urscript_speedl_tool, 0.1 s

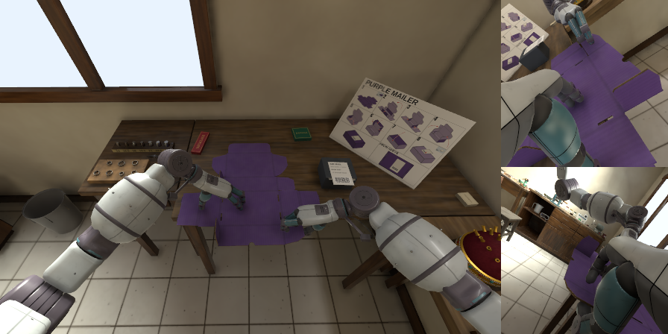R 143 715 336, -45 89 -1, -89 -45 -1, 20, tips 24 30 134, 25 86 135, 9 55 93. L -109 707 432, 1 100 1, -100 1 -3, 119, tips 21 13 151, 30 -130 153, 6 -132 154. Base. Head 0 49. Camera 728, 0 75 66, 100 0 0

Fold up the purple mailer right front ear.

speedl(in_tool([-0.004, 0.088, -0.048, 0.58, 0.01, 0.00]), a=5) # right
rq_move(213) # right
set_thumb([0.000, 0.000, 0.000]) # right
set_index([0.000, 0.000, 0.000]) # right
set_middle([0.000, 0.000, 0.000]) # right
speedl(in_tool([0.000, 0.000, 0.000, 0.00, 0.00, 0.00]), a=5) # left
rq_move(0) # left
set_thumb([0.000, 0.000, 0.000]) # left
set_index([0.000, 0.000, 0.000]) # left
set_middle([0.000, 0.000, 0.000]) # left
set_base([0.000, 0.000, 0.00])
set_head([0.00, 0.00])
